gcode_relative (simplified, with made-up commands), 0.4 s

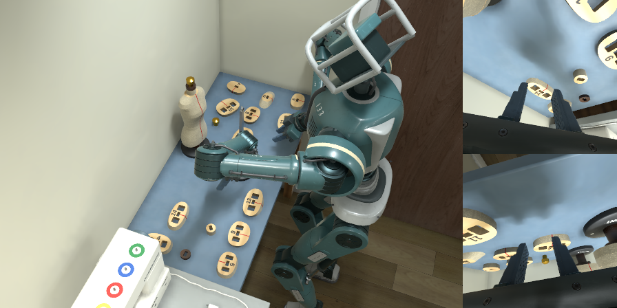R 292 -208 67, 64 -1 -77, 1 100 0, 38. L 406 124 133, 37 24 -90, -55 84 0, 38. Base. Camera 10 1082 1567, 22 -59 -78, -94 -35 0

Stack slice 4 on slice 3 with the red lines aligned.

T2 G91 G1 X53.9 Y89.9 Z-19.2 A-7.1 B9.7 C26.5 S37.7
